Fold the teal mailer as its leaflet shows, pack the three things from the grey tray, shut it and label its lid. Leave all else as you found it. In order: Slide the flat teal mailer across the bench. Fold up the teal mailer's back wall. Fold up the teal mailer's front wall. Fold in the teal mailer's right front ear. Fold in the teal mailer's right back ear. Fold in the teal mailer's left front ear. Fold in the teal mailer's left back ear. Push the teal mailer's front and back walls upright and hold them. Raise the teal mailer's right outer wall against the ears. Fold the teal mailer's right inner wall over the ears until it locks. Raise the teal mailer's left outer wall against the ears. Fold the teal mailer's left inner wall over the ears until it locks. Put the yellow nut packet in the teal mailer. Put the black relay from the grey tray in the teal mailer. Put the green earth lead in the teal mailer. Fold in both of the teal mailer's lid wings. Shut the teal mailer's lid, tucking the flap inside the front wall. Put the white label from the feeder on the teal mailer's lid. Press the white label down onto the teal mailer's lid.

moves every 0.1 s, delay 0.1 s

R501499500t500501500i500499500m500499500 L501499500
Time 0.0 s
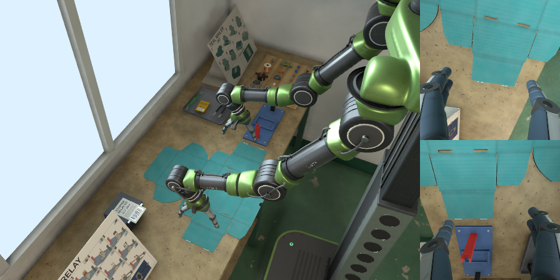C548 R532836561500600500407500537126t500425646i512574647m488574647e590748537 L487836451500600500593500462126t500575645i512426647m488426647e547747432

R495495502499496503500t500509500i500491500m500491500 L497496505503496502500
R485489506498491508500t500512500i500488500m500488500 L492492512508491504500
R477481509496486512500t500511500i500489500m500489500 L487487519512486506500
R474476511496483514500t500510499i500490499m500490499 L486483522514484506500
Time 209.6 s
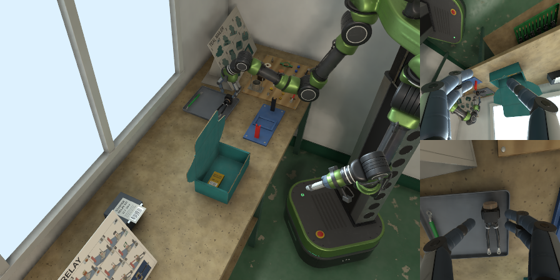C548 R523844641500600500588500453052t500465645i512534646m488534646e618814617 L594789458469585542412491454059t500538646i512463646m488462647e655816479

R501517500
R501513500
R501509500
hold
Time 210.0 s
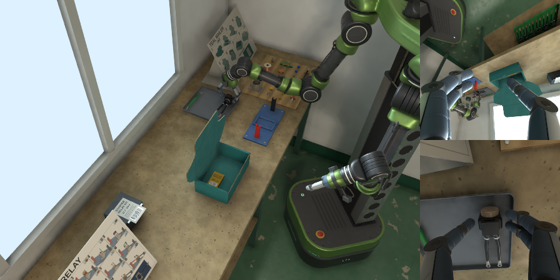C548 R524851641500600500588500453053t500465646i512535646m488534646e621815616 L594789458469585542412491454059t500538646i512463646m488462647e655816479

hold
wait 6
Rt500505500i500496500m500495500
hold
Rt500505500i500496500
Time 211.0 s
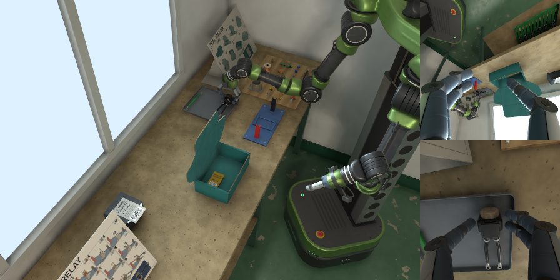C548 R524851641500600500588500453049t500467646i512533646m488532646e621816616 L594789458469585542412491454059t500538646i512463646m488462647e655816479

Rt500505500i500496500m500495500
Rt500505500i500496500m500495500
Rt500505500i500496500
Rt500501500i500496500m500501500
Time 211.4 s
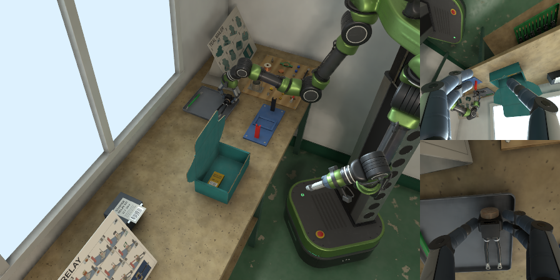C548 R524851641500600500588500453039t500472646i512529646m488528647e621816616 L594789458469585542412491454059t500538646i512463646m488462647e655816479

Rt500501500i500500501m500499500
Rt500509497i500495499m500493498
Rt500518494i500488497m500486497
R501499501t500523491i500483495m500482495
Ri500483495
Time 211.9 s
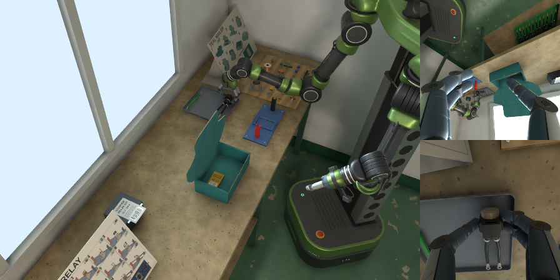C548 R523851641500600500588500453034t500476645i512527646m488526646e621816616 L594789458469585542412491454059t500538646i512463646m488462647e655816479

Ri500483495m500482495
Rt500518494i500483495
hold
hold
hold
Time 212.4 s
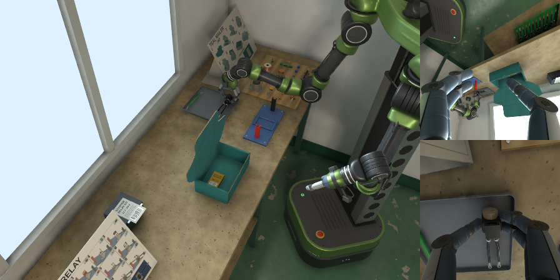C548 R524851642500600500588500453026t500480643i512523646m488523646e621816616 L594789458469585542412491454059t500538646i512463646m488462647e655816479

R501493500
R501485500t500517494i500484495m500483494
R500470500
R500460500
R501466500
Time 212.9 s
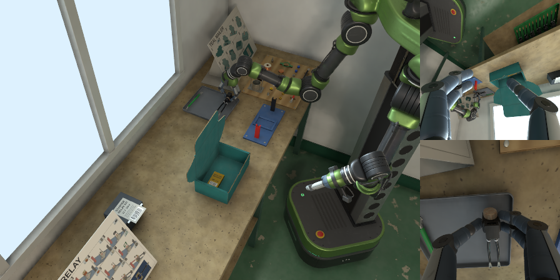C548 R524847642500600500588500453024t500481643i512522646m488522646e620815616 L594789458469585542412491454059t500538646i512463646m488462647e655816479

R501480500
hold
hold
hold
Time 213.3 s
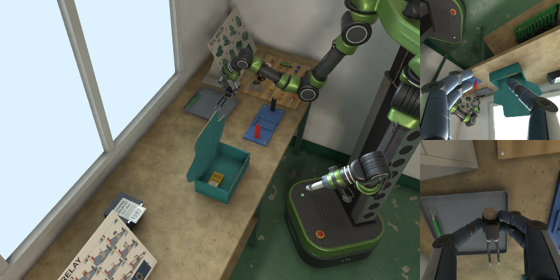C548 R523839641500600500588500453024t500481643i512522646m488522646e618814617 L594789458469585542412491454059t500538646i512463646m488462647e655816479

R506492479502495498500
R510483458505491496500
R513477441507489494500
R514476438507489494500
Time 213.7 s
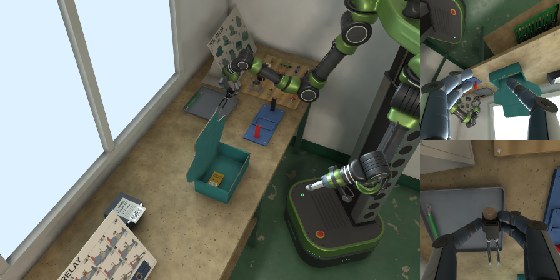C548 R525837636502600502591499458024t500481643i512521645m488522646e618815615 L594789458470585542412491454059t500538646i512463646m488462647e655816479

R514477437506490495500
R514478437506491496500
R513479437504492497500
R511481437503494498500
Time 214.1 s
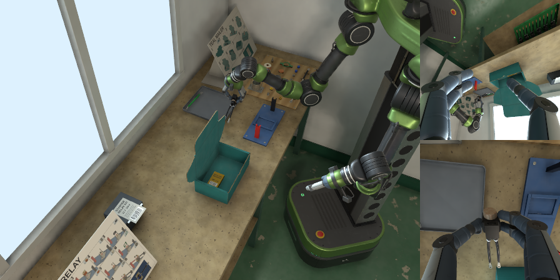C548 R529829614507599512595497469024t500481643i512521645m488522646e617814608 L594789458470585542412491454059t500538646i512463646m488462647e655816479

R508483436
R505484435500498500500
R503487435
R501490435498500501500
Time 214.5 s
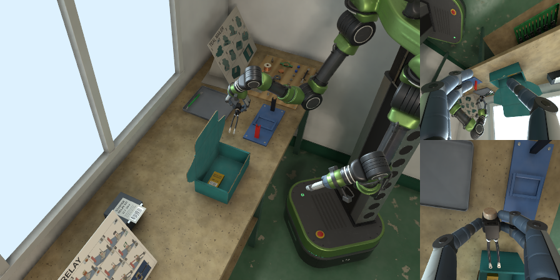C548 R532823591508599515597496474024t500481643i512521645m488522646e615813600 L594789458469585542412491454059t500538646i512463646m488462647e655816480

R498495435497502502500
R495498435496503503500
R492502436495503503500
R490505436495503503500
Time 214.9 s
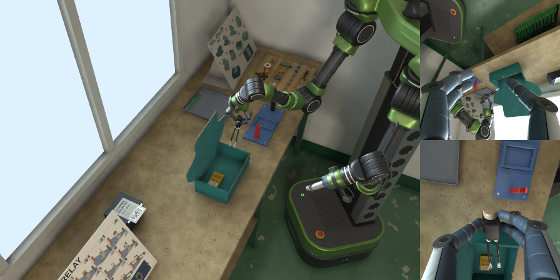C548 R531821568506599513596498473024t500481643i512521645m488522646e611809590 L594789458469585542412491454059t500538646i512463646m488462647e655816480

R487507437494504503500
R485508438493504503500
R484509438493504503500t500516495m500483494
R485512442493504503500
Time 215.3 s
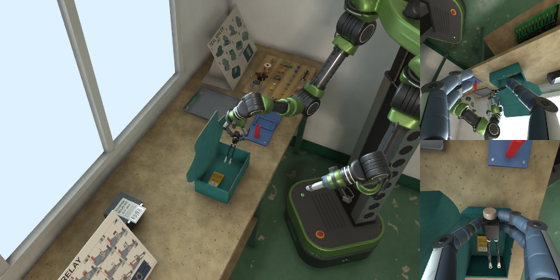C548 R526823545503600506595499469024t500481643i512521645m488522646e606804580 L594790458469585542412491454059t500538646i512463646m488462647e655816480

R489525460495503503500
R494539482
R497550498
R498552503
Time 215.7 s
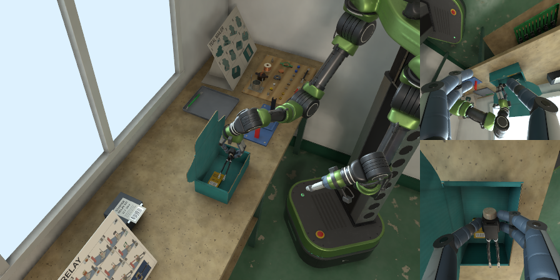C548 R522831529500600501594500465024t500480644i512521645m488521646e604800574 L594790457469585542412491454059t500538646i512463646m488462647e655816480

R499542504
R500528502
R501518502
R501514501
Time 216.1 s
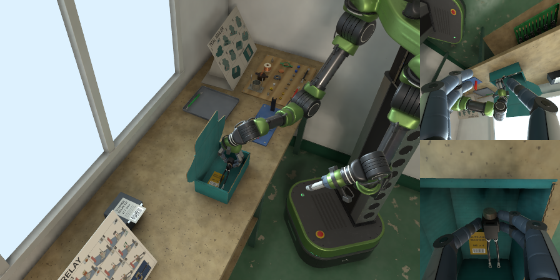C548 R521847530500600500594500465024t500480644i512521645m488521646e605802576 L594789458469585542412491454059t500538646i512463646m488462647e655816480

R501509502
hold
hold
hold
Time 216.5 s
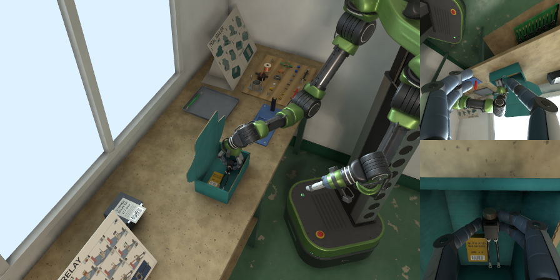C548 R521851530500600500594500465024t500480644i512521645m488521646e606802576 L594790458469585542412491454059t500538646i512463646m488462647e655816480

hold
R501499500t500509497i500493497m500492497
Rt500501500i500499500m500499500
Rt500499500i500501500m500501500
Rt500498500i500502500m500502500
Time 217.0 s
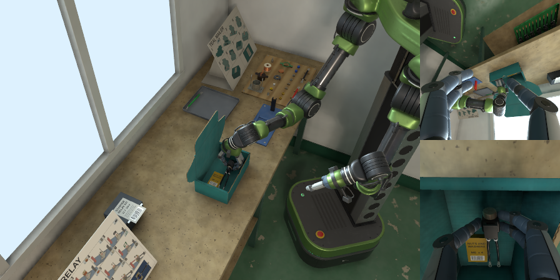C548 R521851530500600500594500465027t500478645i512522646m488522646e606802576 L594790458469585542412491454059t500538646i512463646m488462647e655816480

Rt500497500i500503500m500503500
hold
Ri500502500
hold
hold
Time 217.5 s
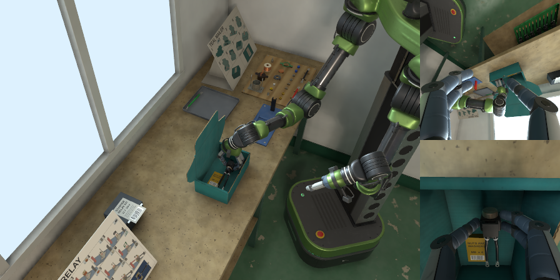C548 R521851530500600500594500465034t500475645i512526646m488526646e606802576 L594789458469585542412491454059t500538646i512463646m488462647e655816480

hold
Rt500501499
Ri500499500
R500500502m500499500
Rm500498499
Rt500502499
Ri500498499
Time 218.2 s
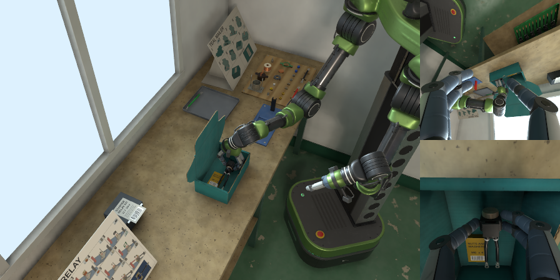C548 R521851530500600500594500465035t500474644i512527646m488526646e606802576 L594789458469585542412491454059t500538646i512463646m488462647e655816480

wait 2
R501487501t500502500
R501473501m500497500
R502458501
R503450501t500502500i500499500
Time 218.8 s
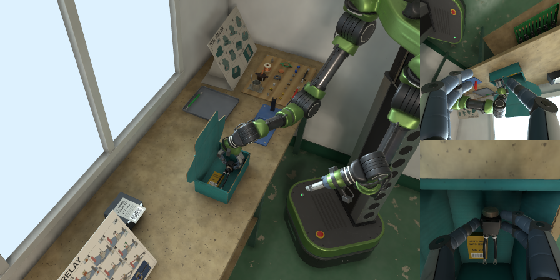C548 R521848530500600500594500465034t500475644i512526645m488526646e606802576 L594790458469585542412491454059t500538646i512463646m488462647e655816480

R506447504t500498501i500500501m500501500
R508447509t500497501i500501501m500503501
R513451517t500496501i500502501
R517457526
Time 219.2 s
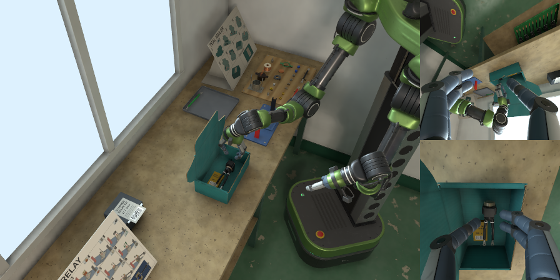C548 R523830531500600500594500465034t500475645i512525646m488525646e604801575 L594790458469585542412491454059t500538646i512463646m488462647e655816480

R521467535
R524476543m500501500
R525482547
R524485546
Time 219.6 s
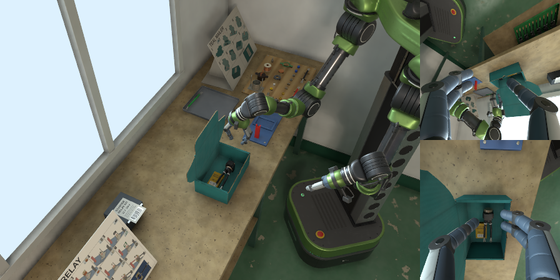C548 R529817541499600500594501465037t500472645i512527646m488526647e607804579 L594790458469585542412491454059t500538646i512463646m488462647e655816480

R517490532
R509495517
hold
hold
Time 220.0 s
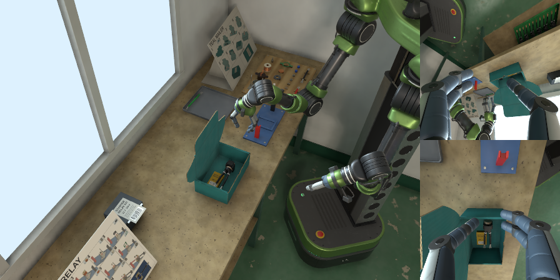C548 R535813553500600500594500465038t500472645i512527646m488527647e611808585 L594789458469585542412491454059t500538646i512463646m488462647e655816480

hold
R501500501
R501504501e499505500 L501504502e500505500
R501513501e499513500 L501513501e500513500
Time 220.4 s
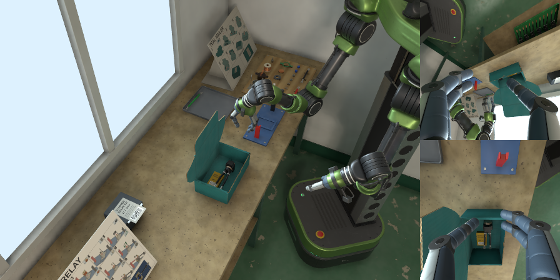C548 R535814553500600500594500465038t500472645i512527646m488527647e611808585 L594790458469585542412491454059t500538646i512463646m488462647e655816479

R501522501e500521500 L501522501e500521501
R501526501e500525501 L501526501e500525501
R501525501e499525500 L501524501e499525499
R501518501e498521500 L501518501e498521498
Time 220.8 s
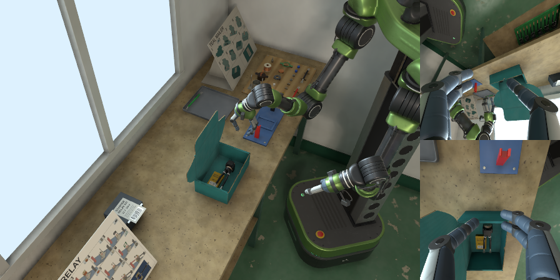C548 R536820553500600500594500465038t500472645i512527646m488527647e611814585 L594796458469585542412491454059t500538646i512463646m488462647e656822480

hold
hold
hold
hold
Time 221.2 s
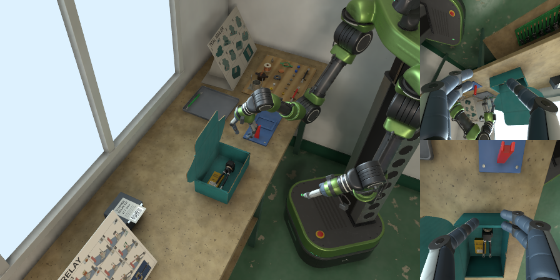C548 R536825553500600500594500465038t500472645i512527646m488527647e611819585 L594801458469585542412491454059t500538646i512463646m488462647e655827479

hold
Rt500499500i500501500m500501500
Rt500490503i500510503m500509503
Rt500476504i500526504m500524504
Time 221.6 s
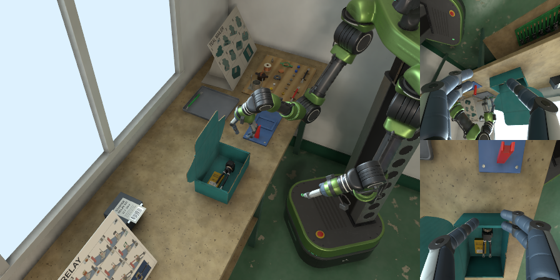C548 R536825553500600500594500465039t500471646i512527646m488528647e611819585 L594801458469585542412491454059t500538646i512463646m488462647e655827479

Rt500466502i500534502m500538501
Rt500463497i500533498m500537497
Ri500522497
Ri500515497m500512497
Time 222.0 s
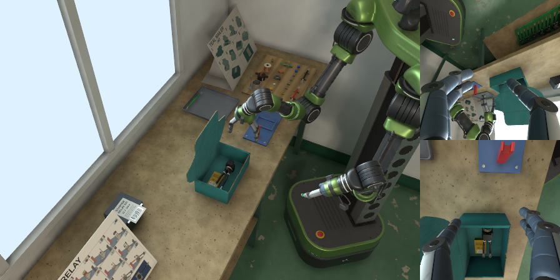C548 R536825553500600500594500465115t500433648i512564649m488567649e611819585 L594801458469585542412491454059t500538646i512463646m488462647e655827479

hold
hold
R506505510500501499500t500506500i500495500m500494500
R510510519501502498500t500512500i500488500m500488500
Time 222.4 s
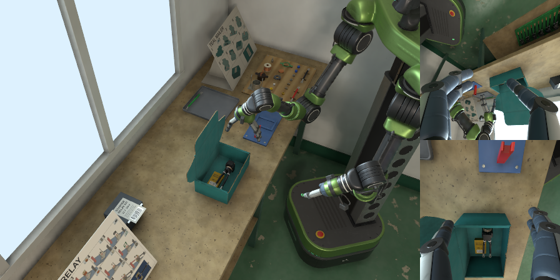C548 R536825554500600500594500465126t500426646i512574647m488574647e611819585 L594801458469585542412491454059t500538646i512463646m488462647e655827479

R508514527501502498500t500512500
R502513529502502498500t500511499i500491499m500490499
R494513530502502498500t500511499i500490499m500490499
R487512529501502498500t500511500i500489500m500489500
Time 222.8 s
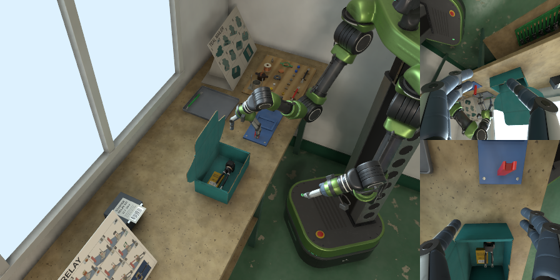C548 R538829562503600502593498463102t500441646i512560647m488559647e614822589 L594801458469585542412491454059t500538646i512463646m488462647e655827479

R483511528501502498500t500512500i500489500m500488500
R482510527t500513495i500488498m500488497
R481508527501501499500t500512491i500488494m500488493
R480508527500501499500t500514485i500488489m500487487
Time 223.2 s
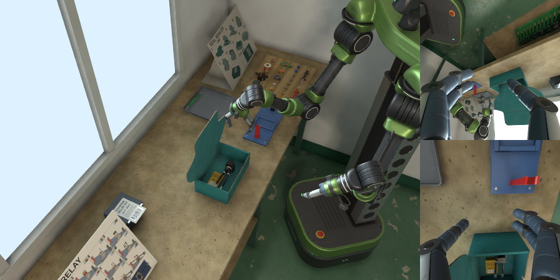C548 R532833572505600503592496461072t500456643i512545646m488544645e612822593 L594801458469585542412491454059t500538646i512463646m488462647e655827479

R479508527500502499500t500512488i500487486m500488487
R479508526t500511493i500489490m500489491
R479507526t500510498i500490495m500490496
R479507526500501500500t500508499i500491498m500491498
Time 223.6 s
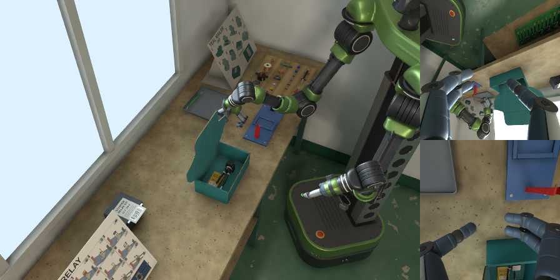C548 R524836581507600503591495459041t500471630i512530632m488529631e609821596 L594801458469585542412491454059t500538646i512463646m488462647e655827479

R478506526i500494499m500494499
R478506526500501500500t500505500i500494500m500495500
R478506526500501500500t500501500i500499500m500500501
R479507526t500504498i500497499m500497499
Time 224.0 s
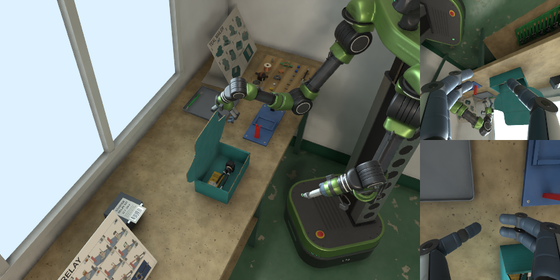C548 R516839590507600503591495458026t500479630i512522631m488521630e605819599 L594801458469585542412491454059t500538646i512463646m488462647e655827479

R479506526500501500500t500502500i500497500m500497500
R479506527t500504499i500497499m500497499
R479505527499501500500t500507497i500495498m500495498
R479505526t500499500i500499500m500499500
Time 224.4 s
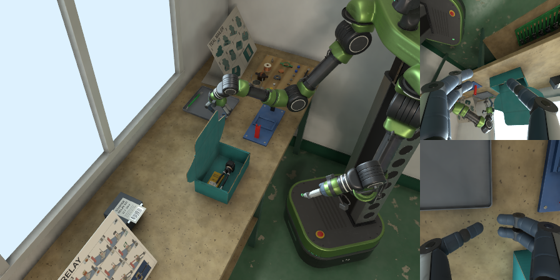C548 R509841599508600503590494457020t500482629i512519630m488519630e600817602 L594801458469585542412491454059t500538646i512463646m488462647e655827479

R480505526499501500500t500497502
R479505527
R480505527499501501500t500498501m500501501
R480504528499502501500
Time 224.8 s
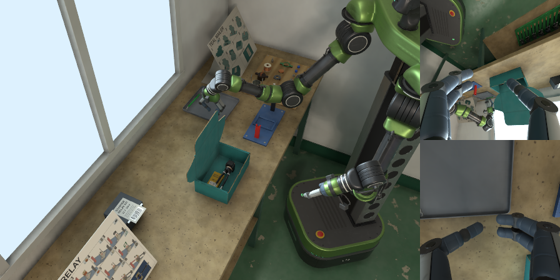C548 R501843608509600501590493457020t500481630i512518630m488518630e595814605 L594801458469585542412491454059t500538646i512463646m488462647e655827479

R481504527
R480504527499502501500
R480504527
R481504528499502501500
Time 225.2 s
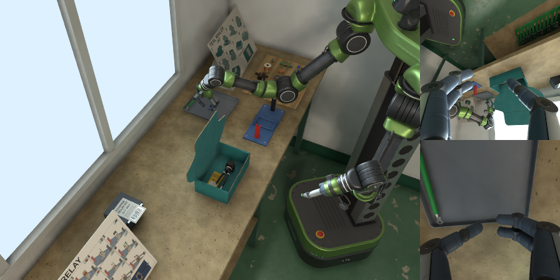C548 R494845617508600500589493455021t500480629i512518630m488518631e590810609 L594801458469585542412491454059t500538646i512463646m488462647e655827479

R481504528
R481504528499502501500
R481503528499502502500
R482503528
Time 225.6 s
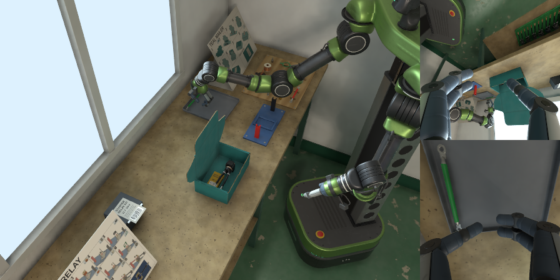C548 R487847627508600499588492453021t500480629i512518630m488518631e584804614 L594801458469585542412491454059t500538646i512463646m488462647e655827479

R483503529500502502500
R483502529499502502500
R483502529499503502500
R484502527
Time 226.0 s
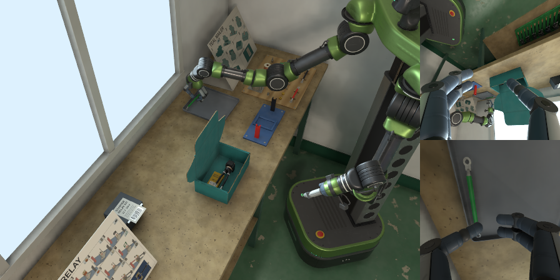C548 R480848637506600497587494451021t500480629i512518630m488518631e579798619 L594801458469585542412491454059t500538646i512463646m488462647e655827479

R489501519
R495500510500501501500
hold
hold
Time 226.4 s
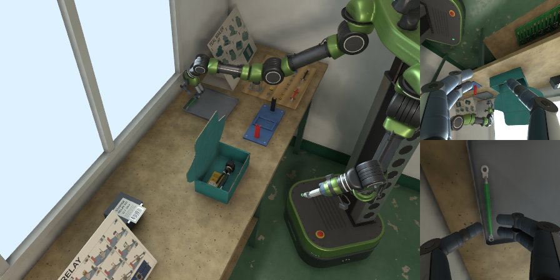C548 R476849643505600497586494450021t500480629i512518630m488518631e574792622 L594801458469585542412491454059t500538646i512463646m488462647e655827479

hold
hold
hold
R501499499
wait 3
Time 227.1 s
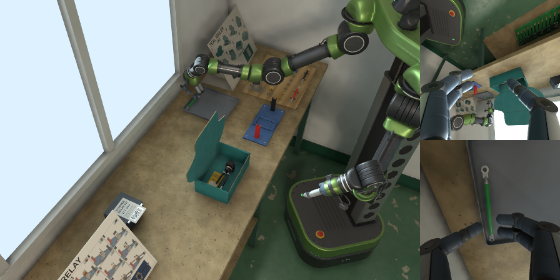C548 R476849643505600497586494449021t500480629i512518630m488518631e574792622 L594801458469585542412491454059t500538646i512463646m488462647e655827479

R507513496
R512525493
R512527493
R506517497
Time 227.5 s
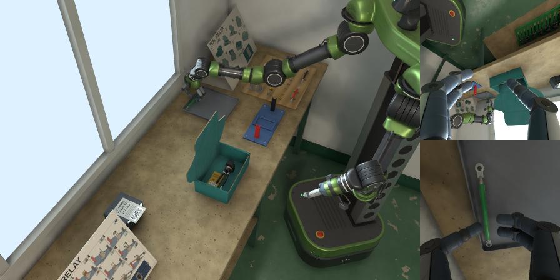C548 R479854642505600497586494449021t500480629i512518630m488518631e576795622 L594801458469585542412491454059t500538646i512463646m488462647e655827479

R502509499
R502507499500501500500
R504504498
R507502497
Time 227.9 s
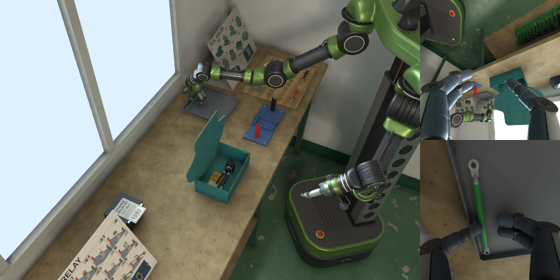C548 R479858641504600497586495449021t500480629i512518630m488518631e577796621 L594801458469585542412491454059t500538646i512463646m488462647e655827479

R509502496
R509500495
R509499495
R509500496
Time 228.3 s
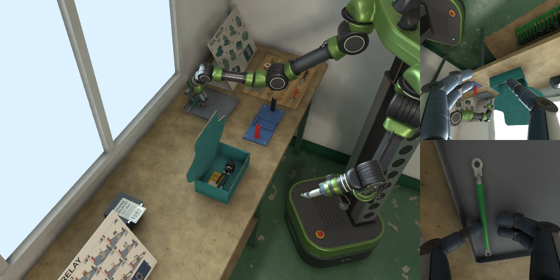C548 R482859640505600497586495448021t500480629i512518630m488518631e580799620 L594801458470585542412491454059t500538646i512463646m488462647e655827479

R503500499t500500501
R497501502
R495503503
R497504503
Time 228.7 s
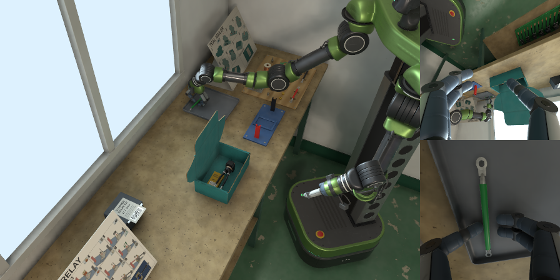C548 R482859639505600497586494448020t500481630i512518630m488518631e581801620 L594801458469585542412491454059t500538646i512463646m488462647e655827479

R499506501t500499500
R501507501
Rt500497501
Rt500496503
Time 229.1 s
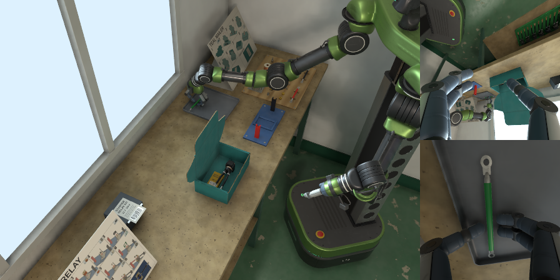C548 R481860640504600497586495448018t500483627i512518630m488518631e579799620 L594801458469585542412491454059t500538646i512463646m488462647e655827480

R502505500t500495503
Rt500494504
Rt500493504
Rt500493505
R502507500t500492505
R502509500t500498504i500496500m500496500
R502510500t500501503i500495500m500495500
Rt500502502m500495500
